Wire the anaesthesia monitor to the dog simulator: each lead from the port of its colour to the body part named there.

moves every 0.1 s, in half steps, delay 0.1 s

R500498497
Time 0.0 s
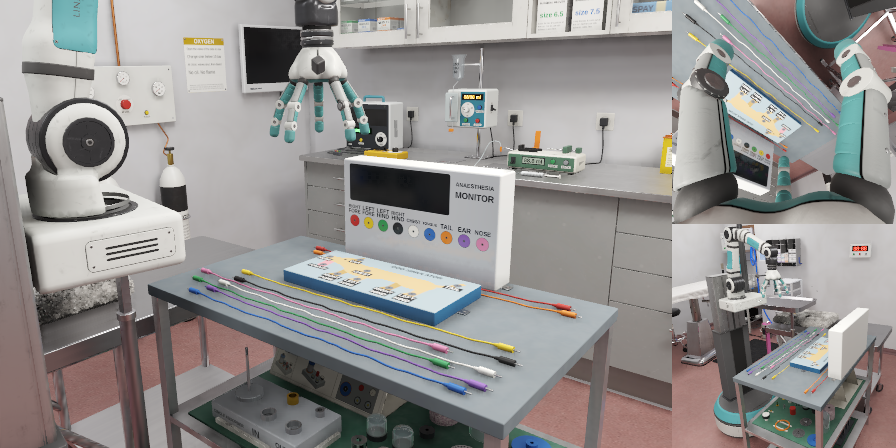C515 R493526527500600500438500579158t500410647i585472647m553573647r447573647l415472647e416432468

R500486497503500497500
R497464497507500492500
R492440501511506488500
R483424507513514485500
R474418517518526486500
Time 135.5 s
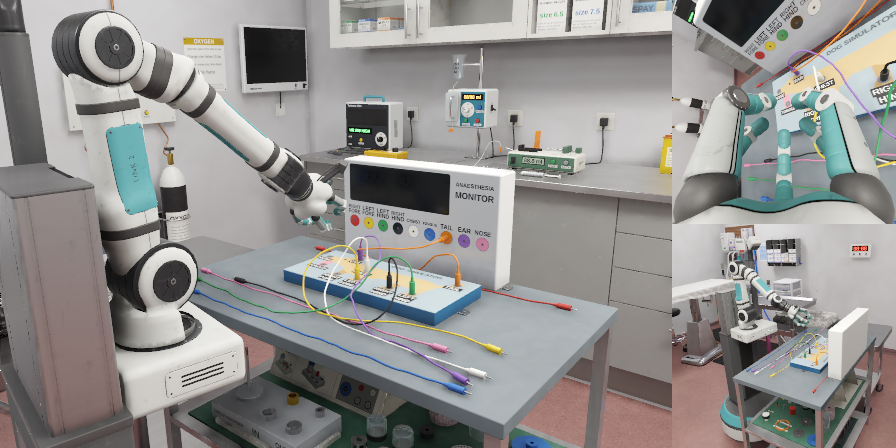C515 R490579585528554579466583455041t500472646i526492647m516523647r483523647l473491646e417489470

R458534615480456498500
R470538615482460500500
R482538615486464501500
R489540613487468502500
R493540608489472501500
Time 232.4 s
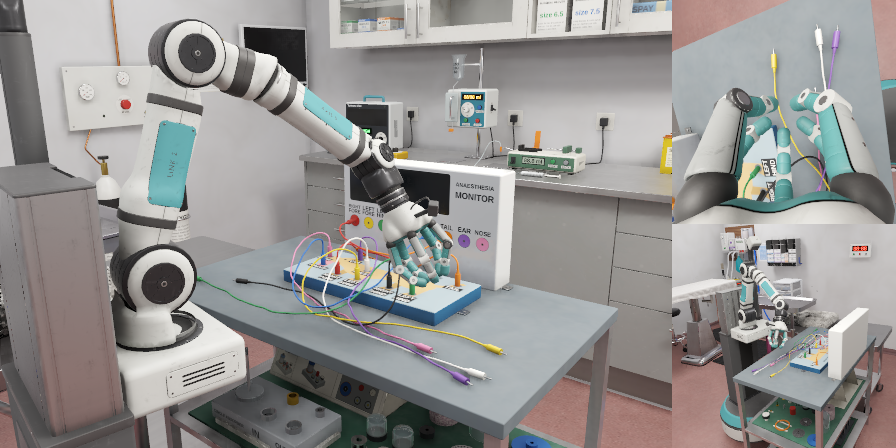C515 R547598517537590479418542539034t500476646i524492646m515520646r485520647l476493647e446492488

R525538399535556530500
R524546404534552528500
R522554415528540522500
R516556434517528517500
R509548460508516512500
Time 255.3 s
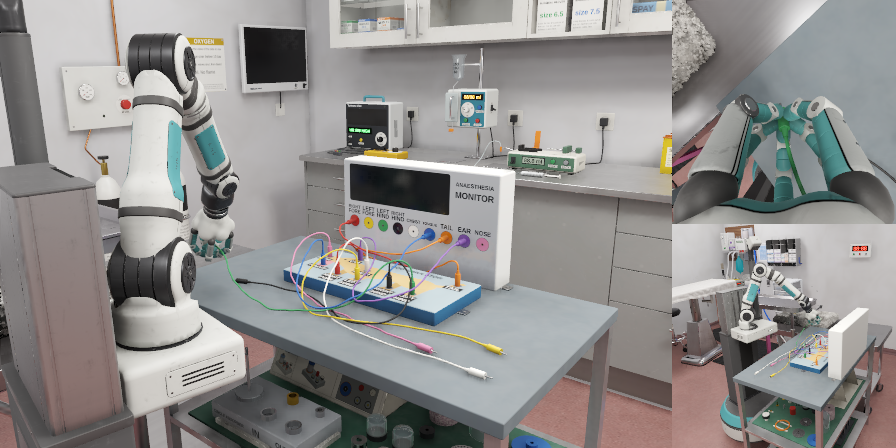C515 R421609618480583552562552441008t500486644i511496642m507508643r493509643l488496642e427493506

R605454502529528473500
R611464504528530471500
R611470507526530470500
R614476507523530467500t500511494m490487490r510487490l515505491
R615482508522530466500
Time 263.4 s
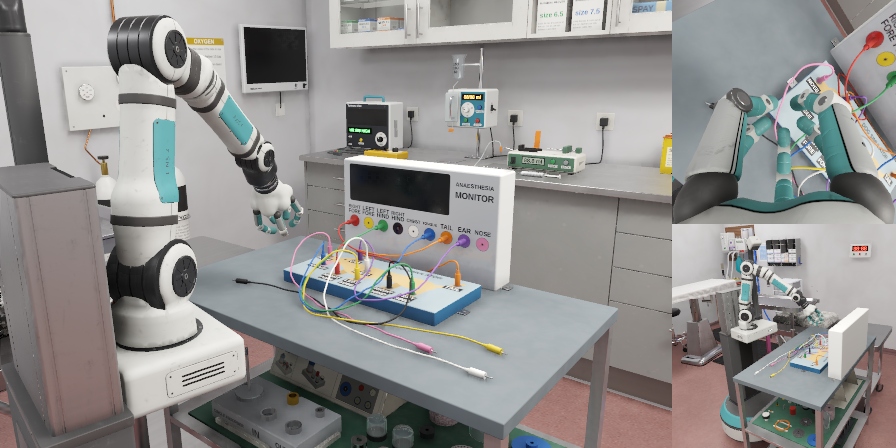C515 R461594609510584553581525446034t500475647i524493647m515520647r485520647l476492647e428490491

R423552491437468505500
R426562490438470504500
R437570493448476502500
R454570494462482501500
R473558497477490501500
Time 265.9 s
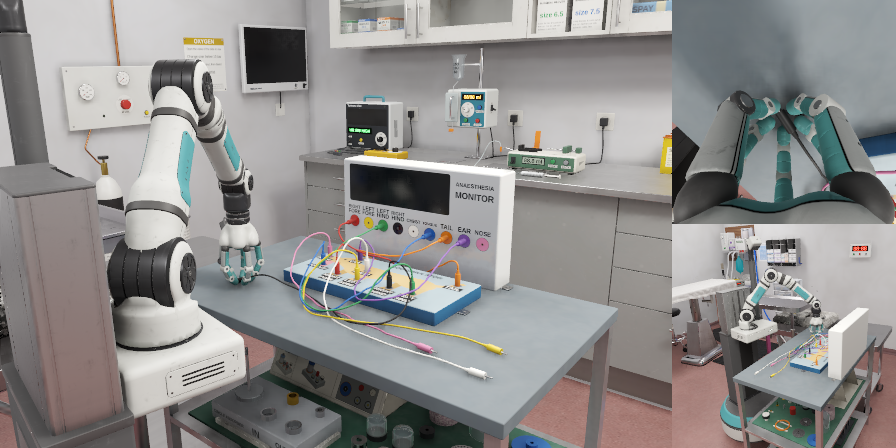C515 R437628611498600501593502463026t500479646i518494646m513517646r487517646l481494646e429505529

R505494494512500529500
R508490494517500541500
R508492494519500548500
R511492494520500550500
R511494494520500550500
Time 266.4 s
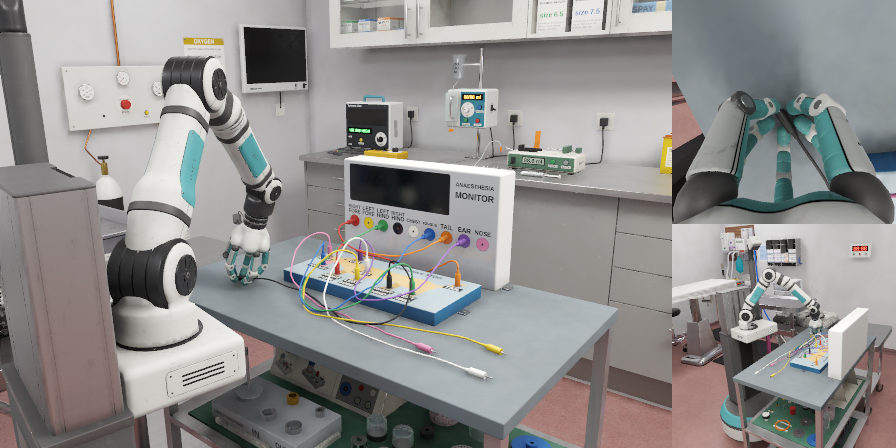C515 R437627611462591515585541466026t500479646i518494646m513517646r487517646l481494646e439504526

R510494495519500548500
R510494495518500543500
R505496497512500526500
R501498498505500510500
hold
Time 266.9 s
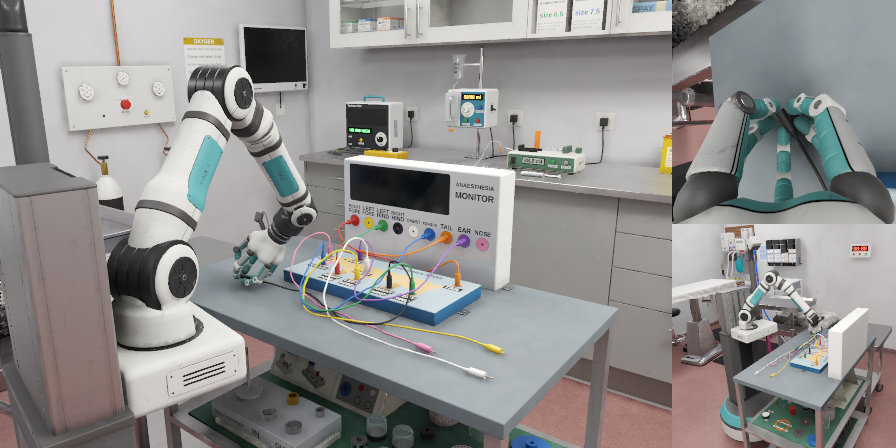C515 R439625611437573525568568473026t500479646i518494646m513517646r487517646l481494646e448508528

hold
R505494494510500525500t500502499i498501499m498498499r502498499l502501499
R511490494517500547500t500506497i492503496m494493496r506493496l508503496
R512494495515500537500t500511495i486505492m490487492r510487492l515505492
R504496495508500518500t500514492i481506487m487483487r513483487l519506488
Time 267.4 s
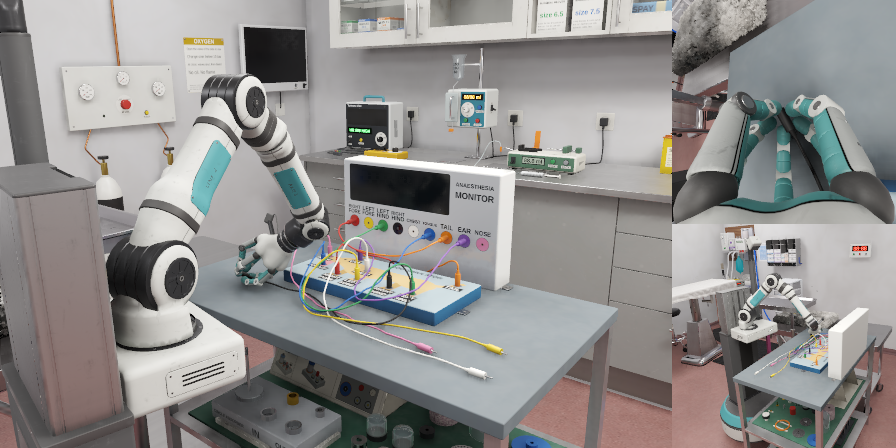C515 R440624610422555531551584480016t500485644i512496643m511512644r489512644l488496643e455514531

Ri485505490
Rt500508495m489488490r511488490
Rt500507496m489489491r511489491l513505491
R500500500498500496500
R494502500491500476500
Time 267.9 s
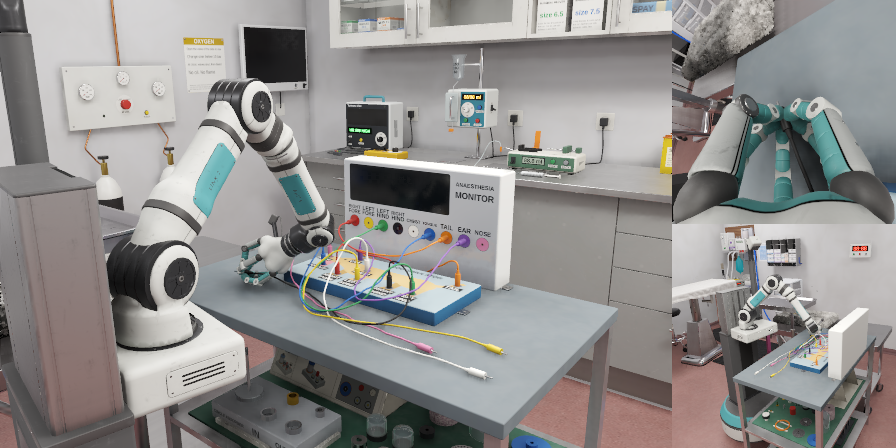C515 R440624610421553531549585480011t500488642i510496642m510510643r490510643l489496642e455514532

R489506501483500456500
R486504501478500446500
R489500501480500450500
R494496500490500469500
R500498500496500489500
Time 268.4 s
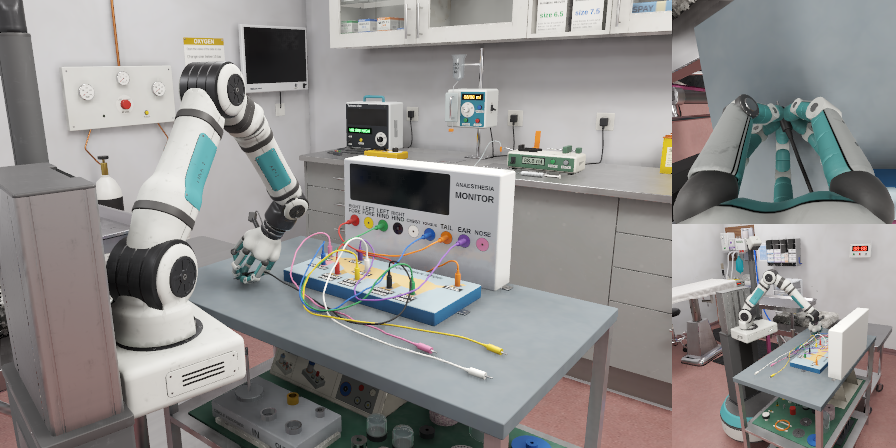C515 R438626611449583521577555469011t500488642i510496642m510510643r490510643l489496642e443506527

hold
R500498497
R500494497l513506491
R503482497503502500500
R510468495507504498500r511490491
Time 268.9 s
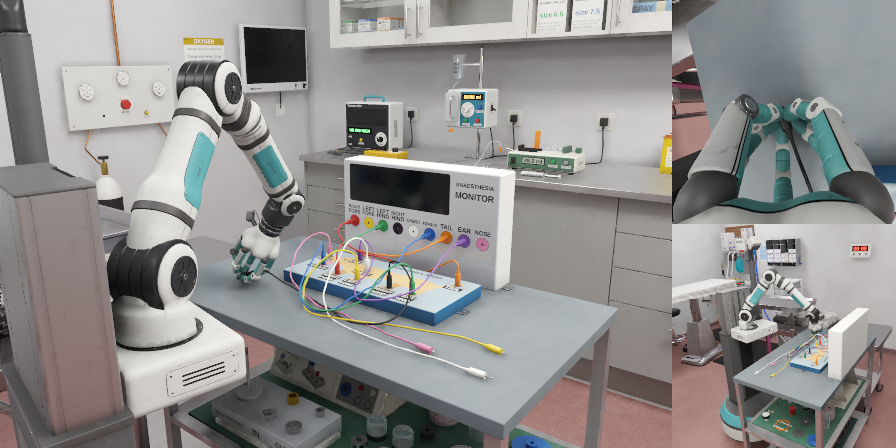C515 R438625611449584520578555469011t500488642i510496642m510510643r490510643l489496642e443506527

R519450493510510498500
R532436494511518502500
R551424494516532506500
R568422496520548510500
R575426497521556516500
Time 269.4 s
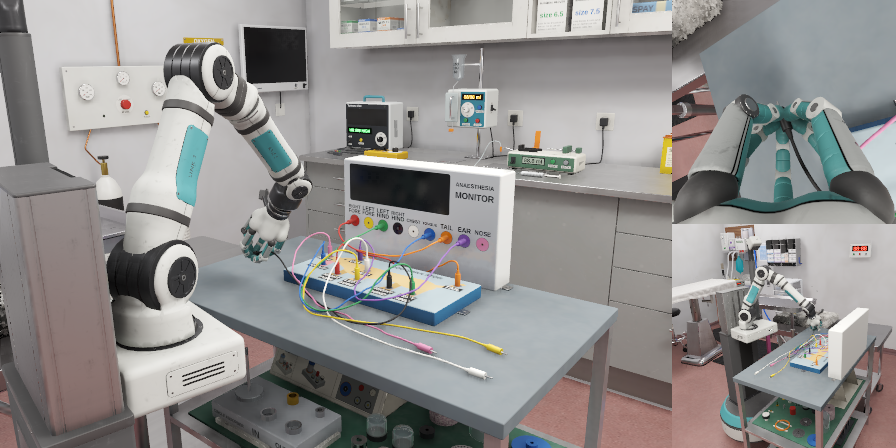C515 R448609611454579540569560461011t500488642i510496642m510510643r491510643l489496642e442499515

R578436499520556517500i487506490l514505490
R579448501518558519500t500506496m488490490
R579456501518558519500
R581462502517558520500
R583466506516558522500
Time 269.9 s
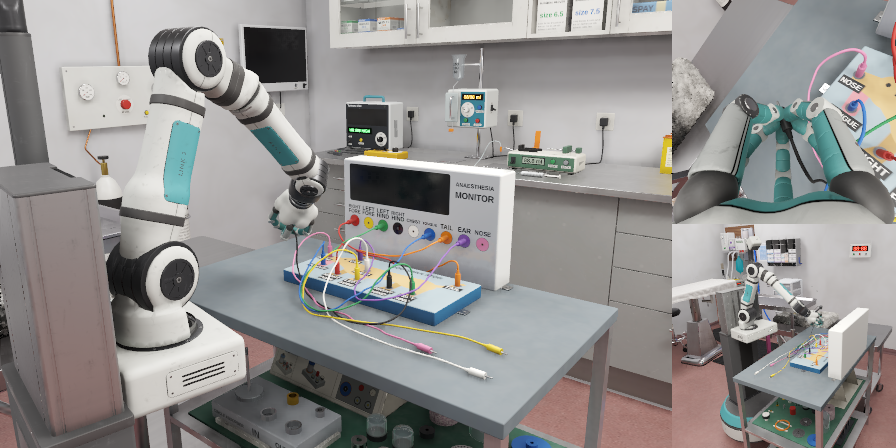C515 R470594612473562574530578445011t500488642i510496642m509510643r490510643l489496642e440493501

R585474506516558522500
R590482507514558523500
R591490508513556525500r512490491
R594496511512556526500t500506497
R599504515510558528500
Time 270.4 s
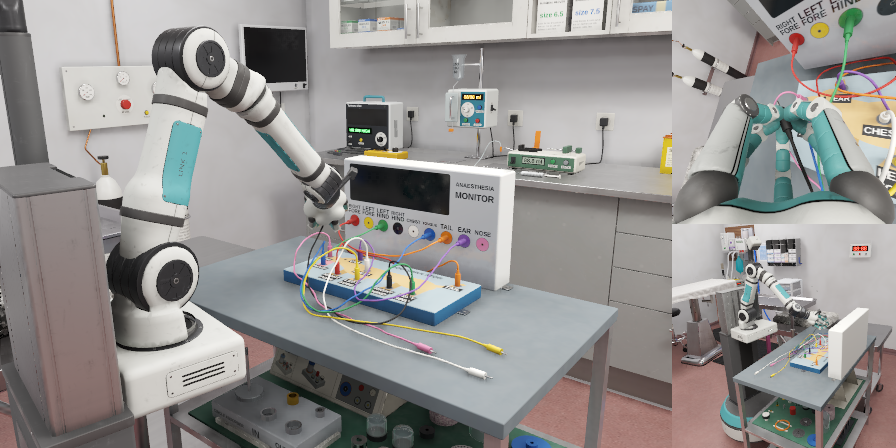C515 R496589615505549587482586452011t500488642i510496642m509510643r490510643l489496642e442493500

R602512518510556528500
R602526521510552528500
R599534524509548526500l514506491
R585538524507536519500m488490491l514506490
R568536523504524511500
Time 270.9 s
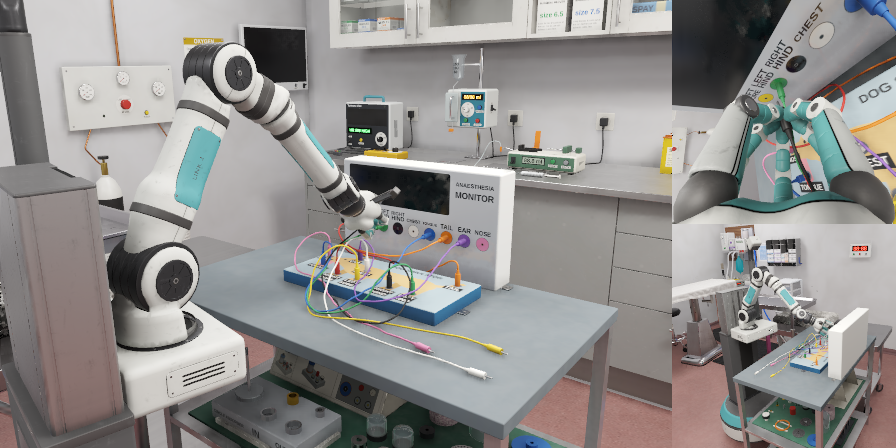C515 R526597622535548581440578480011t500488642i510496642m509510643r491510643l489496642e454501512

R548532521500514506500
R528524517
R513512509
R504502501
hold
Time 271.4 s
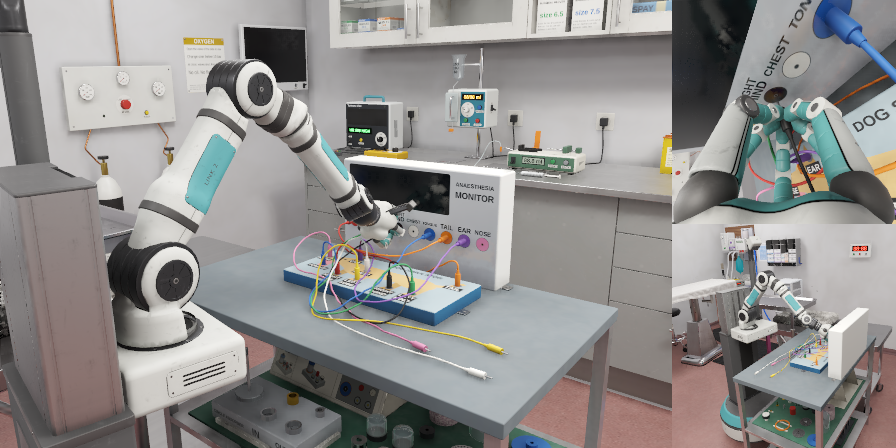C515 R534603626539548578437576484011t500488642i510497642m509510643r491510643l489496642e459506518

hold
hold
R502498501
R505498504
R508498507
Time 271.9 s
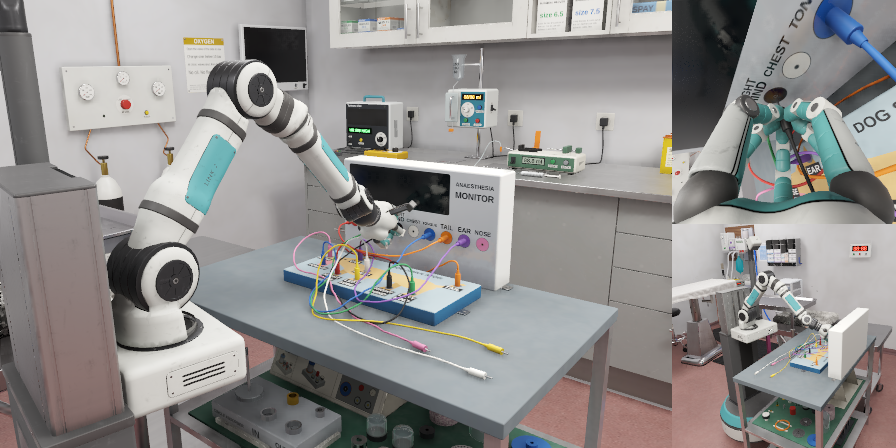C515 R534603626539548578437576484011t500488642i510497642m509510643r491510643l489496642e459506518

R509498508
R509498508
R509498508
hold
R503496500i487506491
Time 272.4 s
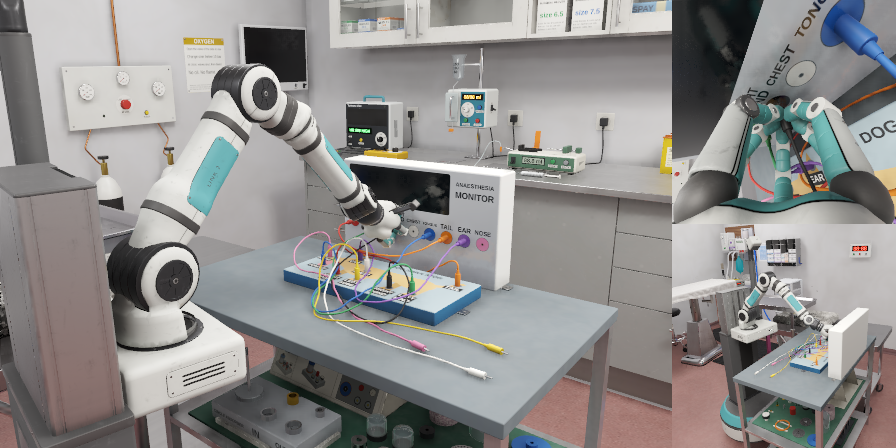C515 R537603629539549578437576484011t500488642i510497642m509510643r491510643l489497642e461508520

Rl514506490
hold
Rt500509494i482507486m485485486r515485486l518507485
R502496501t500519486i470511472m478475472r522475472l530511471
R505496504t500523481i466512464m475471464r525471464l534512464
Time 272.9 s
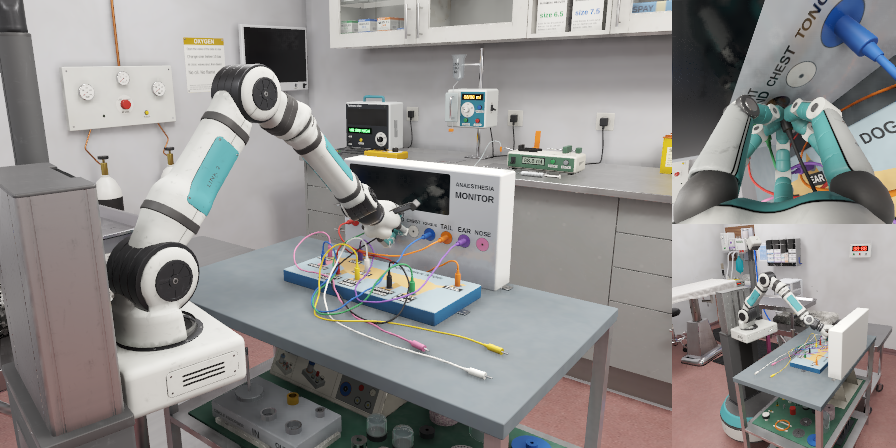C515 R537603629539549578437576484010t500489642i510497642m509510643r491510643l490497641e461508520

R511498509m475471463r525471464l534512464
R514498515t500521483
R517498517i466511465r525471463l534511464
R518498519
R515498516t500521482i466510466m476470463r523470463l534509466
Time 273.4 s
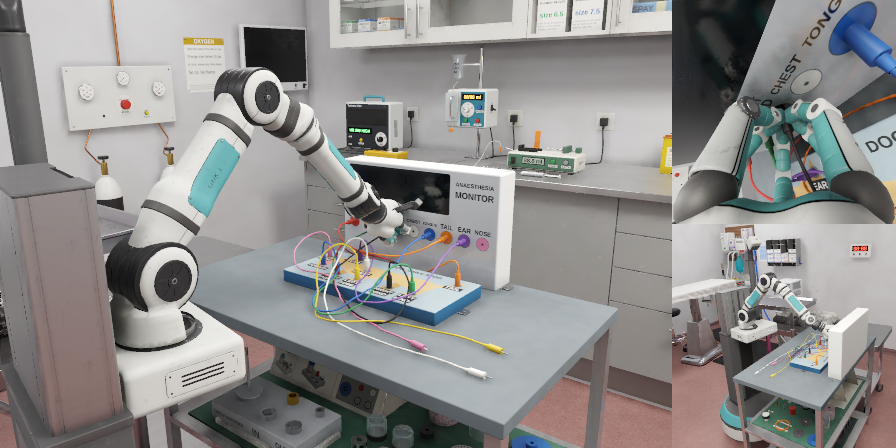C515 R538603631539549578437576484008t500492640i510498641m509510642r491511642l490498641e462510521

hold
hold
R508500507
R502500501
R500498497
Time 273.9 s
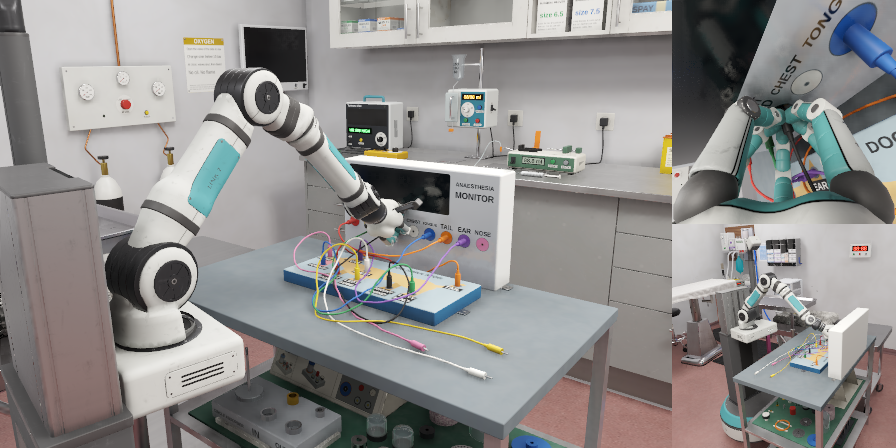C515 R539603631539548578438576484008t500492639i510498641m509510642r491510642l490498641e462510521

R498498496t500516487i473508476m481475474r519475474l527507476
Rt500506496i489503493m492490493r508491493l511503493
R501498498t500501500i500501500m499500500r501500500l500501500
R500498497m499500500r501500500
R497498495t500501499
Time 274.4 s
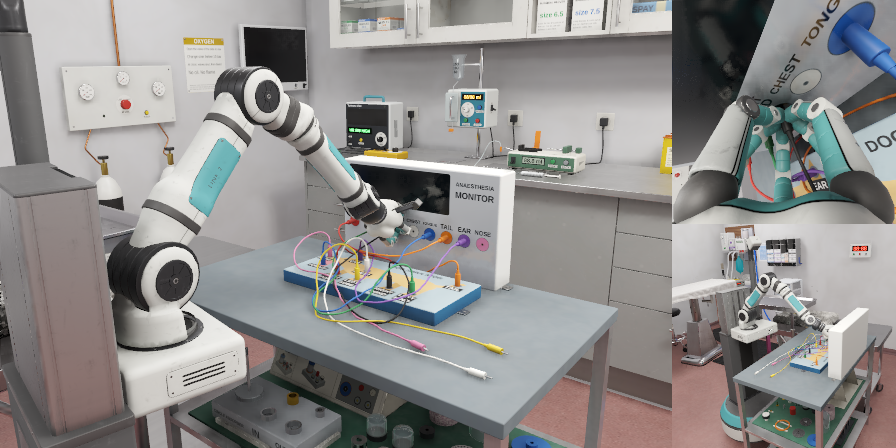C515 R538603630539548578437576484012t500490641i511498642m510512644r489512644l488498642e461509521

R491498489i498501499
R486498482
Rt500503498m498497498r502497498l503501498
R494498492i497501498m497497498r503497498
Ri496502498m497496497r503496497l504501498
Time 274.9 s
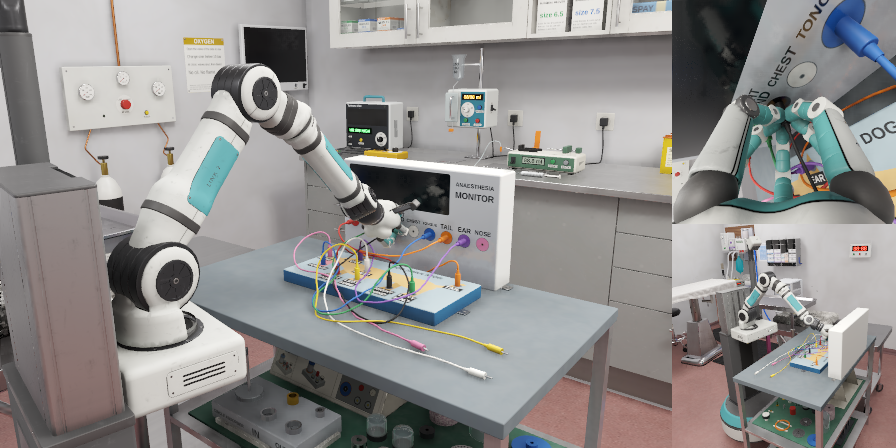C515 R537603629539548578437576484012t500490640i512497642m511512644r489512644l488498642e460508519

R498498496t500503498
R498496493t500502498i498502498m497497497r502497497l503501498
R492492482t500499498i500501497m499499497r501499497l500500498
R484486467499502502500i501501497m499500497r501500497
R480474447499504502500t500495501i504498500m502503500r499503500l496499500
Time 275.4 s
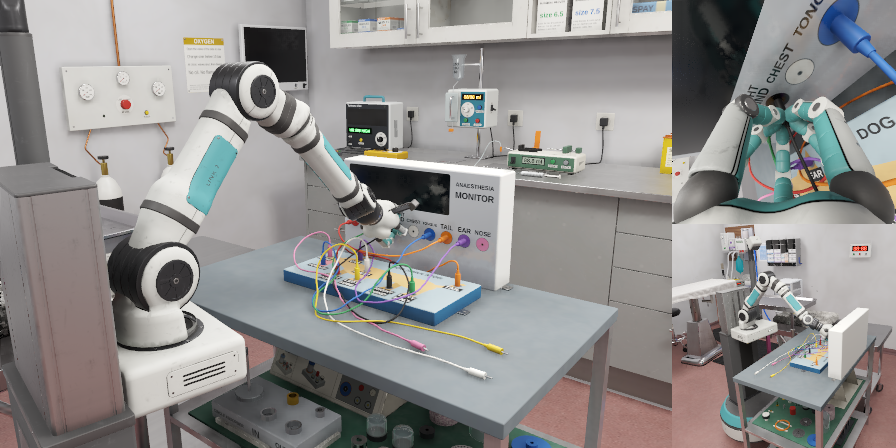C515 R535602625539549578437576484011t500490639i512498640m509511642r490512642l488497640e459505517

R479468430498502499500t500491505i508497504m504506503r497506503l492497504
R487464412491494486500t500489506i509496505m504506504r496507504l491496505
R497464401483484471500t500491506i508496505m504506504r497506504l492496505
R504470410479474457500t500494503i505497503
R510480429474466451500i503498502r499502502l497499502
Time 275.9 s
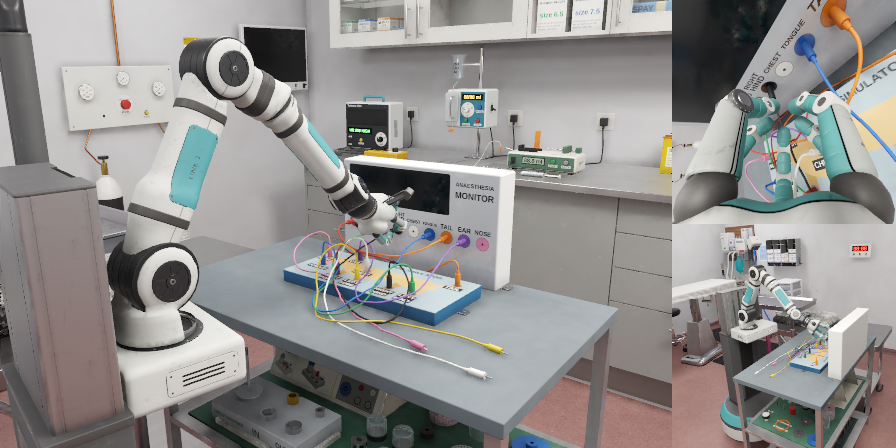C515 R532593603541549577456584470031t500477646i522493646m514519646r486519646l478493646e450496502

R513488442471462448500t500498501i502499501r499501501l498499501
R515488447471460448500
R514492448471460448500m500501500
R514492451473460449500
R515494452473460449500
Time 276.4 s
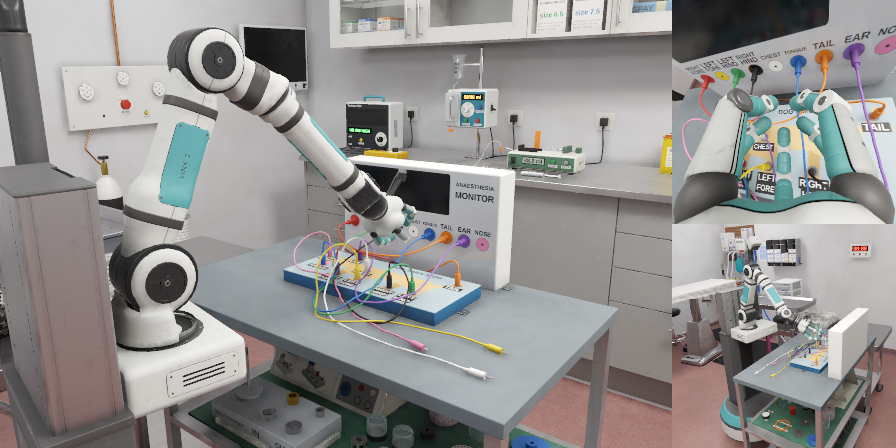C515 R536591590537551578509581443033t500475647i523492647m515520646r485520647l476492647e448494496

R517494454473458449500
R517494456473458449500
R517496456473458449500
R517498456473458452500
R519498458472456454500
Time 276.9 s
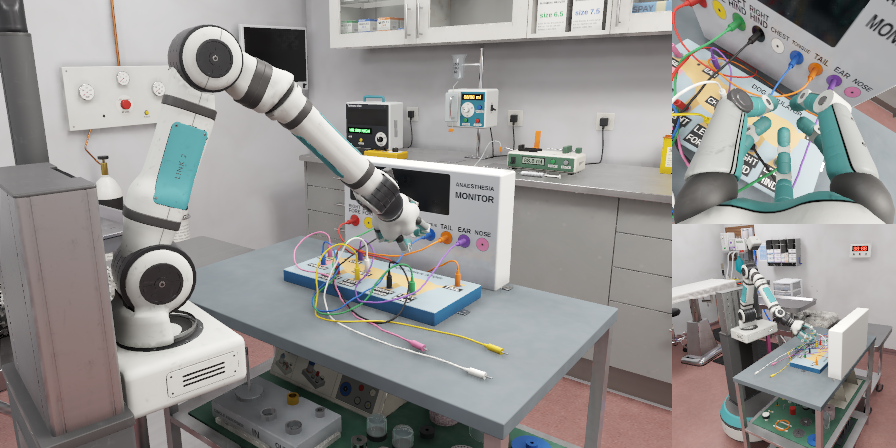C515 R540590578531555578566546441034t500475647i523492647m515520646r485520647l476492647e449493492

R519500458472456454500
R517500459473454452500
R517500459473454455500
R520500459472454456500
R520502459472452456500
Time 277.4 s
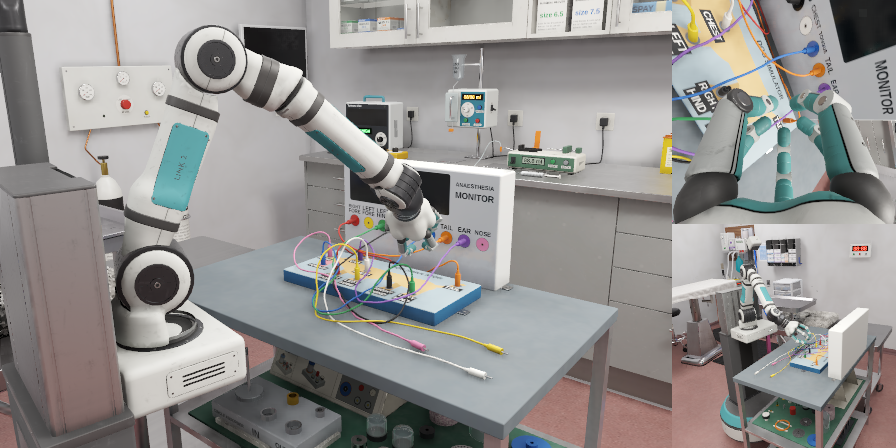C515 R546591566523564573597492476034t500475647i523492647m515520646r485520647l476492647e452494489

R519504461473450458500
R519504461472450459500
R520504462472450459500
R522504460472448462500
R522506460471446464500
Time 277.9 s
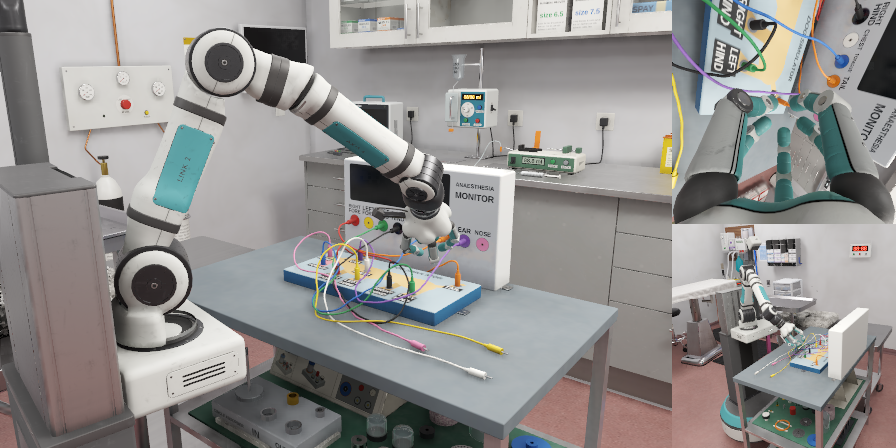C515 R551593555516575565584456530034t500475647i523492647m515520646r485520647l476492647e457495488

R522506460472446465500
R522508460471446466500
R520510462470444468500
R522510460470442471500
R523510459470442474500
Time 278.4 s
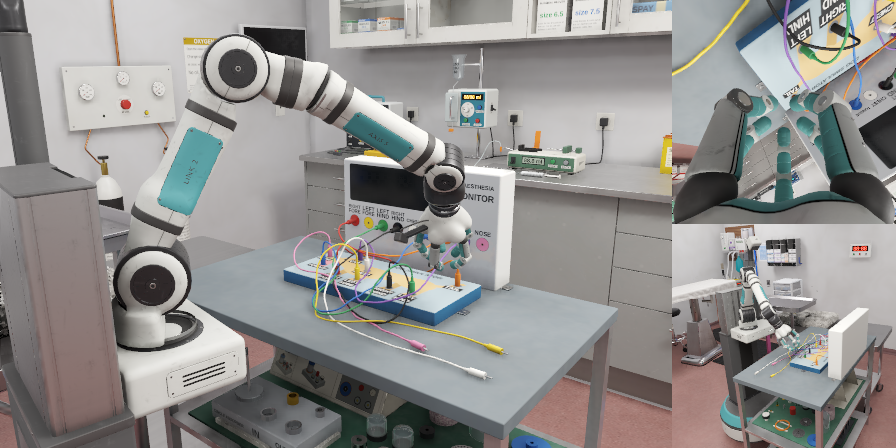C515 R557596544510586549538451578034t500475647i523492647m515520646r485520647l476492647e462498488

R523512459469442475500
R523514459469442478500
R526516459469440481500
R527520457469440484500
R527522454467440487500
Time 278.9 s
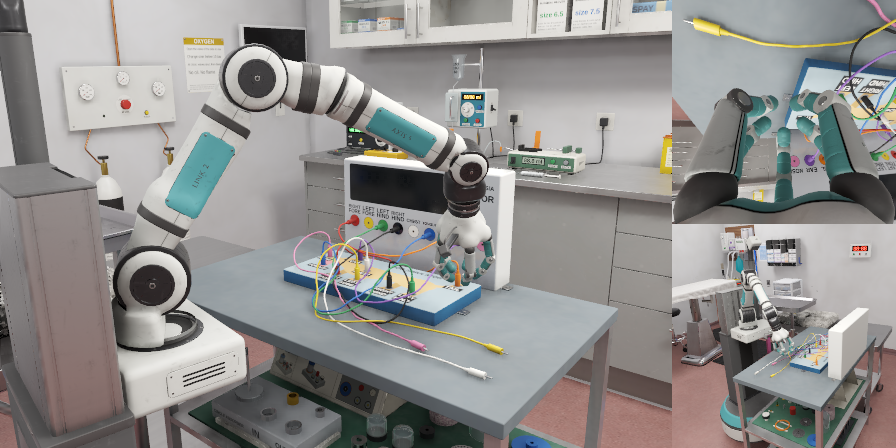C515 R565601532507596527479475594034t500475647i523492647m515520646r485520647l476492647e469502490

R528528453467438489500
R531534453467440492500
R532544451472450499500
R528550456476464503500
R518548468486482504500
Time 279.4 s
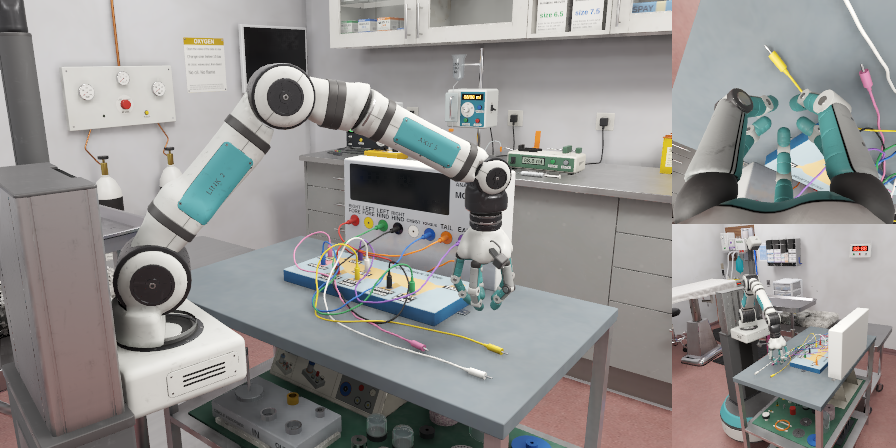C515 R573612518503600502434500575034t500475647i523492647m515520646r485520647l476492647e480510493

R510538482495496503500
R502522491
hold
hold
hold
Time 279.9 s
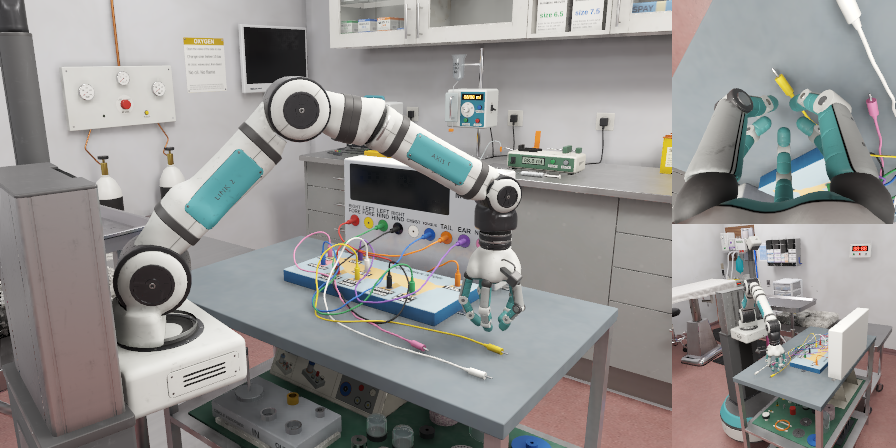C515 R574618516501600499433501574034t500475647i523492647m515520646r485520647l476492647e484513493

hold
hold
R499498502
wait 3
R499508486
R503520473500502500500
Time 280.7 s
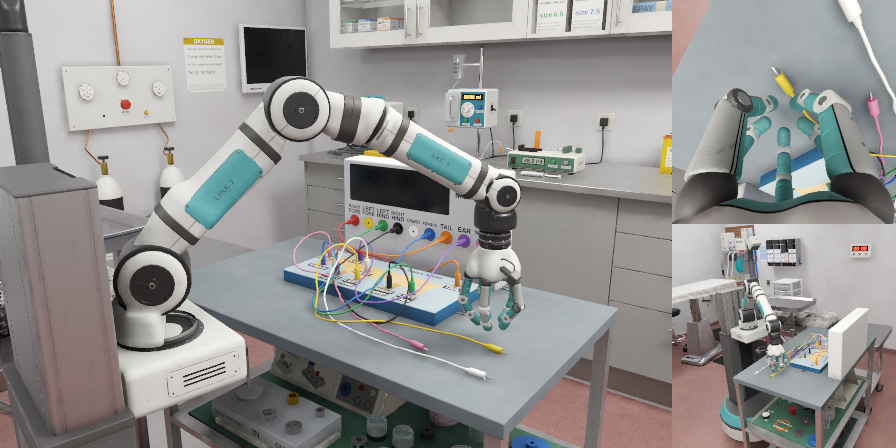C515 R575618516501600499433501574034t500475647i523492647m515520646r485520647l476492647e484513493

R502528467500504500500
R501530472500504500500
R500528482
R499526492t500502500i498501500m500499500r501498500l502501500
R498518496t500505500i495502500m498497500r503496500l505502500
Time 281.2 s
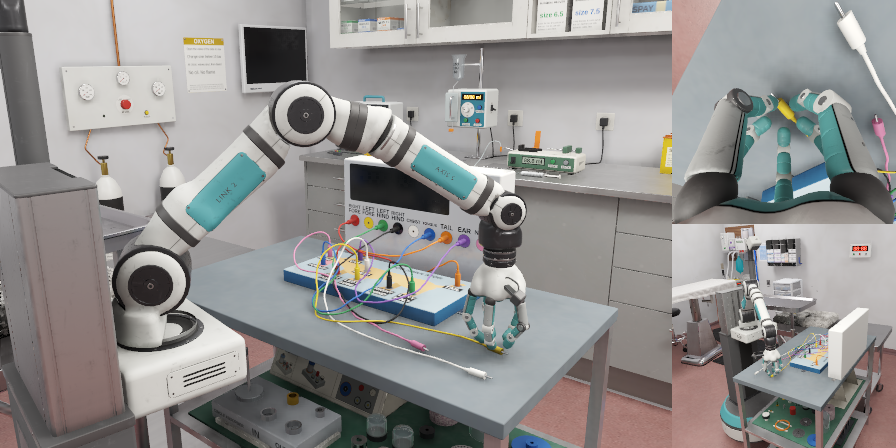C515 R575626509501600499435501576034t500475647i523492647m515520646r485520647l476492647e487516491

R498510499t500505500
R498504499t500500499i496501500m497497501r503497500l504501500
R500502497t500501499i498500499m499499499r501498499l502500499
Rm500500499r501499499l501500499
hold
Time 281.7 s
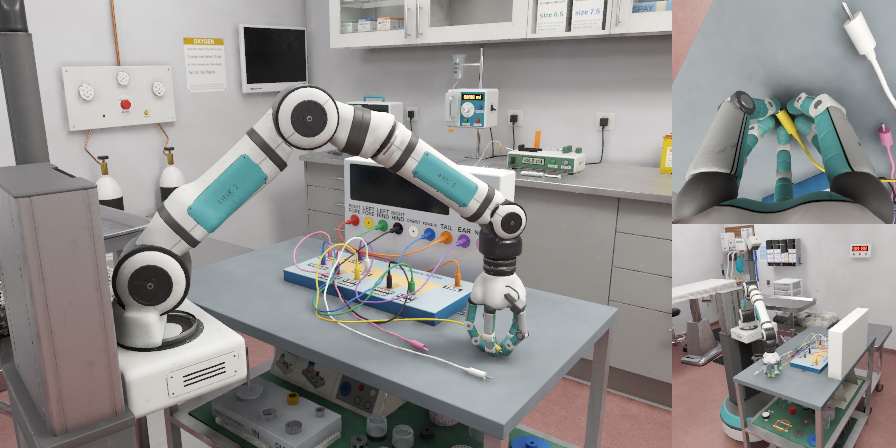C515 R576628509501600499435501576026t500479646i518494646m513517647r488516647l482494646e487516491

hold
R498498499498500499500
R497496500488500489500
R495494503476500479500
R491490508467500471500
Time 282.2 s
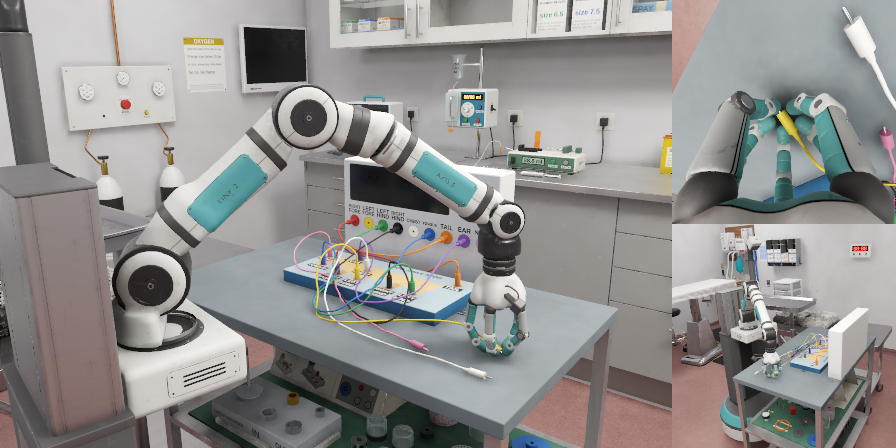C515 R576628509504600495435506576026t500480646i518494646m514518646r488516646l482494646e486516492

R491492508461500468500
R492492509458500466500
R492494509459500464500
R491494508461500466500
R492494506465500470500
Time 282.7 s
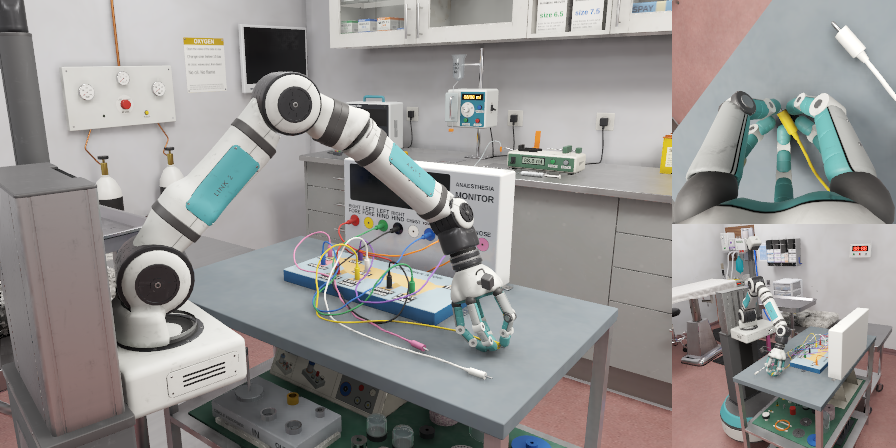C515 R575626510532587462443550566026t500480646i518494646m514518646r488516646l482494646e479511501

R497496503477500480500
R500498500
hold
hold
R494494500480500483500t500502500i499501499m498498499r502498499l502501499
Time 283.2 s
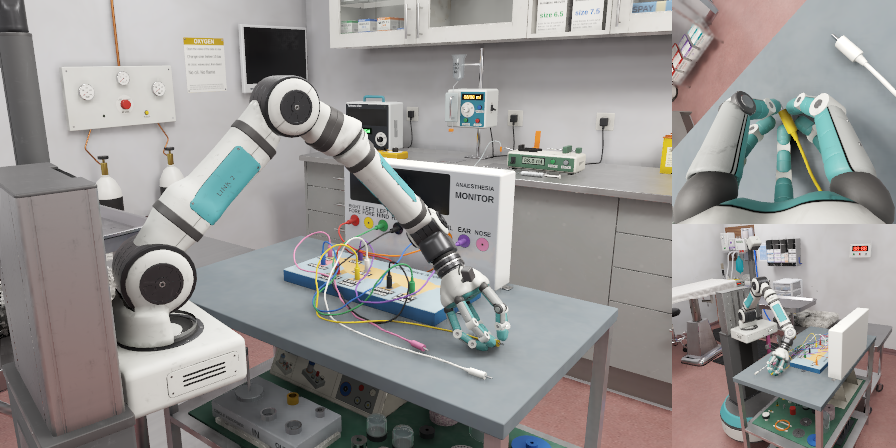C515 R574625511544573448452568555026t500480646i518494646m514518646r488516646l482494646e478513507

R492490503462500467500t500506498i493503496m494493496r505493496l508503496
R493492508470500474500t500511495i486505492m490487492r510487491l514505492
R497496503486500485500t500514492i481506488m487483488r513483487l519506488
hold
R498498499t500508495m490489491r511489490
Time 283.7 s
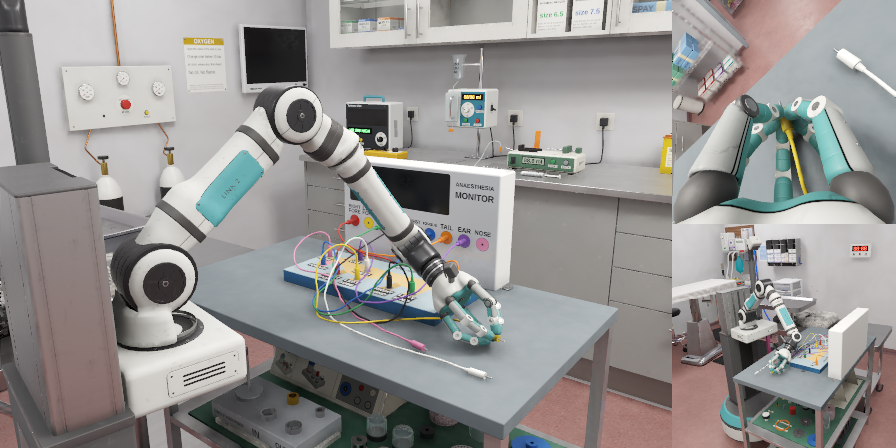C515 R573624511556552435466585540010t500488643i511496642m509511642r491509643l490496642e479517513

hold
R500500497503500503500
R502504491518500519500i486506491l512505492
R505506488536500532500
R508504488545500537500
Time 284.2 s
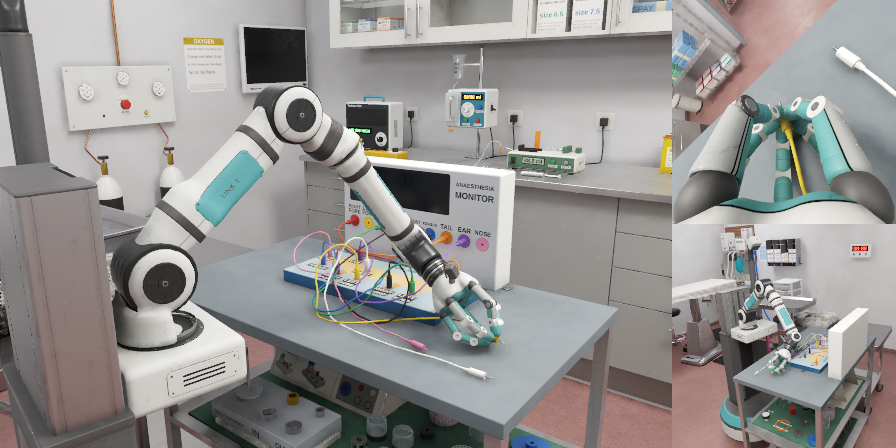C515 R574625511550563441459578547010t500488643i511496642m509511642r491509643l490496642e478514509

R508502491542500534500m490490492
R505498494527500521500
hold
Ri486506490
hold
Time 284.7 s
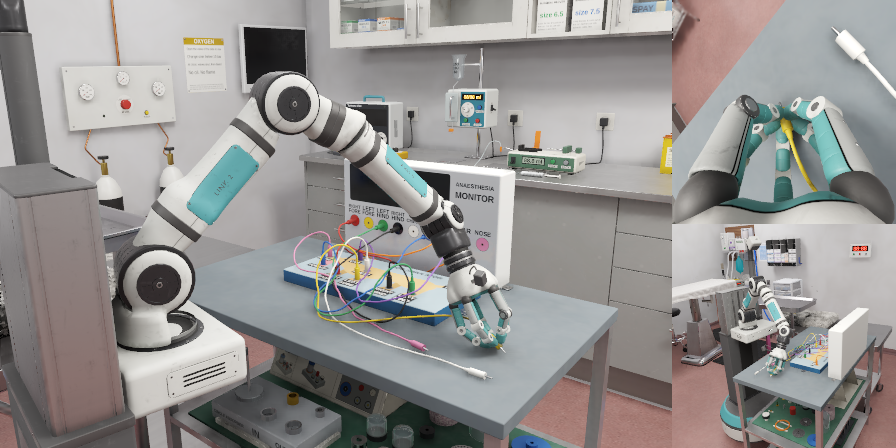C515 R575626510536584459446554564010t500488643i511496642m509511642r491509643l490496642e478511502

hold
Rl512505491
hold
R498498496r511490491
Rt500507496
hold
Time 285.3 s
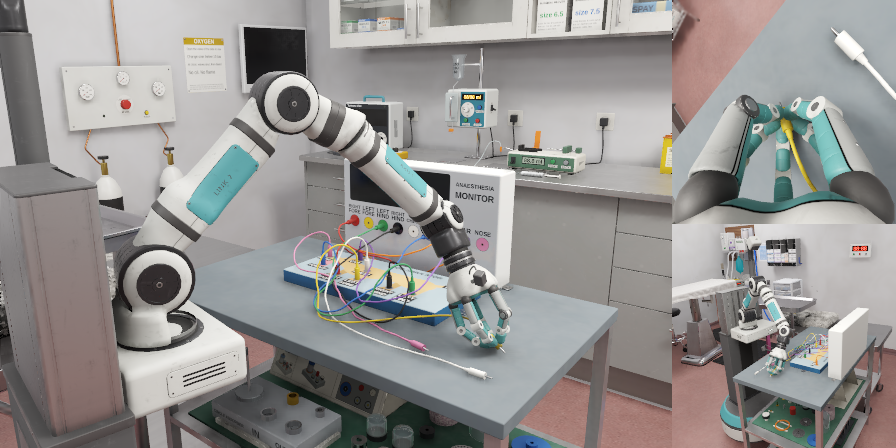C515 R575626509536584459446555564010t500488643i511496642m509511642r491509643l490496642e478511502

Rl512505492
hold
R497492500500498500500
R495478506501498498500
R488460516502496494500
R481444528499490492500
R467434546498480487500
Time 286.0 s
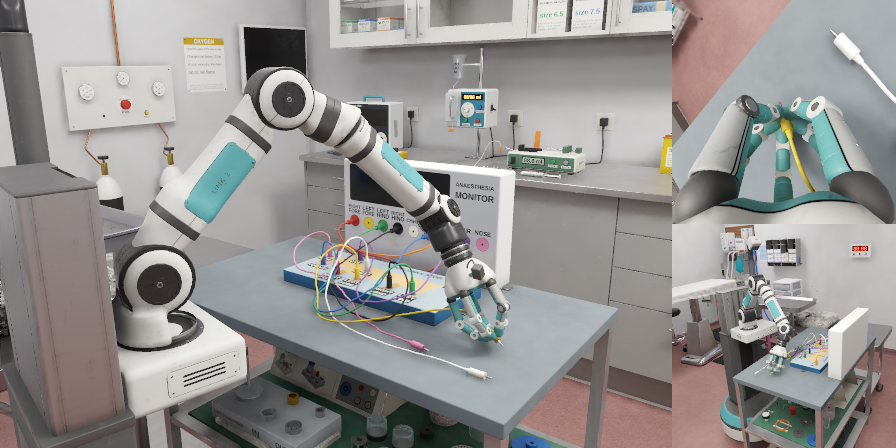C515 R574622511538583460446555563010t500488643i511496642m509511642r491509643l490496642e475509502

R457430566496472483500
R450432581495466482500
R446438588493460481500
R445446593493458481500i485506489m489490491
R445452593494456479500
